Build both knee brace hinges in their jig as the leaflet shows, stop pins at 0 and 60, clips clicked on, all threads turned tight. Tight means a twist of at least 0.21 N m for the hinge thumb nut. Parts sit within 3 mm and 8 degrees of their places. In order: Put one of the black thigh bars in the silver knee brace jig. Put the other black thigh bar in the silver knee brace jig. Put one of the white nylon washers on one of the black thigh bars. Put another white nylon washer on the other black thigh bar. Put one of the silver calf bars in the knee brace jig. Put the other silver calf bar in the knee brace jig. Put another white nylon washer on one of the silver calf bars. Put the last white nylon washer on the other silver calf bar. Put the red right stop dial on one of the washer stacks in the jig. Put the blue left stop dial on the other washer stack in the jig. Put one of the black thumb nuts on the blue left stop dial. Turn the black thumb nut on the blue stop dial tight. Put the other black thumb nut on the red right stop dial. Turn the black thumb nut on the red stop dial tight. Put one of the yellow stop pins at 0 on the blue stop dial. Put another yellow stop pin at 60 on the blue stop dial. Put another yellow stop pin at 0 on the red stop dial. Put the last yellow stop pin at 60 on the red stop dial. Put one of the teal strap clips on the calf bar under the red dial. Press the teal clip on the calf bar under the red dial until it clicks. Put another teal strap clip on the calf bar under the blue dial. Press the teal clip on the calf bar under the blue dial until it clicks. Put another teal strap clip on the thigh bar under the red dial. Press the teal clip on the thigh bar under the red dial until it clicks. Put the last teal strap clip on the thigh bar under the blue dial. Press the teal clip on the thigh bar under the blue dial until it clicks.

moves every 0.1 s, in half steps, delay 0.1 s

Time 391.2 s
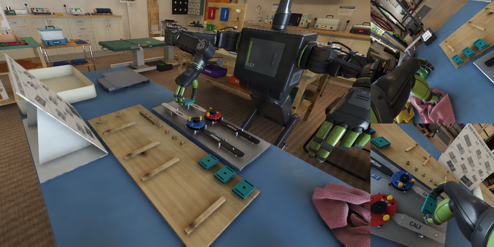C533 R504589439500600499425499434053t515512624i524580625m507580625r490542556l478542551e485537523 L581565330501600500575499566071t515496625i524411625m506410626r490460566l479461560e670539363

R489508601
R493514581501502498500
R496520559
R496520531
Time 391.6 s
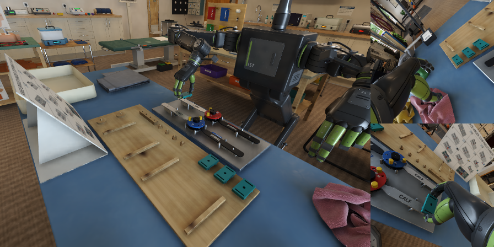C533 R503592456501600499424500435053t515512624i524580625m507580625r490542556l478542551e489539542 L581565330501600500575499566071t515496625i524411625m506410626r490460566l479461560e670539363

R497516512502500501500
Rt502517498m499491498r500501499
hold
hold
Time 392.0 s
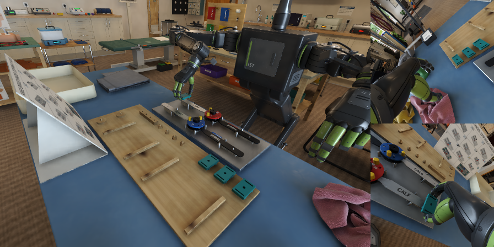C533 R502594457500600500424500435053t515512624i524580625m506580625r490543556l478542551e489540544 L581565330501600500575499566071t515496625i524411625m506410626r490460566l479461560e670539363

hold
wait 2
R502500501
R502504501
R502506501
